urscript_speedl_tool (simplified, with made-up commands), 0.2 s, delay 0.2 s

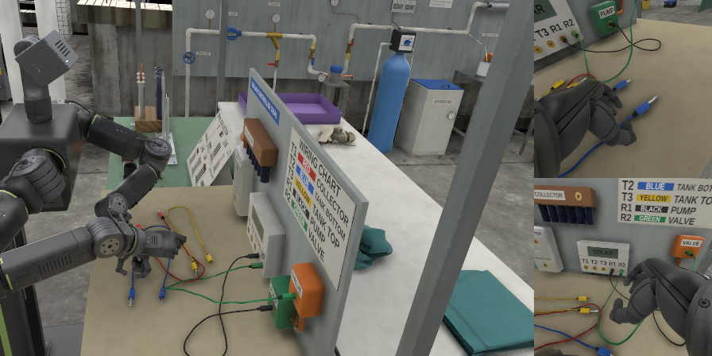R -178 689 922, 13 74 66, 98 -21 4, 15, tips 14 20 91, 14 59 91, 6 36 62, -8 34 55, -18 33 50. L -294 846 970, -13 89 -45, -99 -12 5, 15, tips 14 -20 90, 14 -59 92, 5 -36 62, -8 -34 55, -18 -33 50. Base. Camera 879, 4 46 89, 100 -10 0

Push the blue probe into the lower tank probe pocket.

right: speedl(in_tool([0.000, 0.000, 0.000, 0.00, 0.00, 0.00]), a=5)
right: rq_move(208)
right: set_thumb([0.000, 0.000, 0.000])
right: set_index([0.000, 0.000, 0.000])
right: set_middle([0.000, 0.000, 0.000])
right: set_ring([0.000, 0.000, 0.000])
right: set_little([0.000, 0.000, 0.000])
left: speedl(in_tool([0.020, -0.019, 0.081, 0.00, 0.00, 0.00]), a=5)
left: rq_move(209)
left: set_thumb([0.000, 0.000, 0.000])
left: set_index([0.000, 0.000, 0.000])
left: set_middle([0.000, 0.000, 0.000])
left: set_ring([0.000, 0.000, 0.000])
left: set_little([0.000, 0.000, 0.000])
set_base([0.000, 0.000, 0.00])
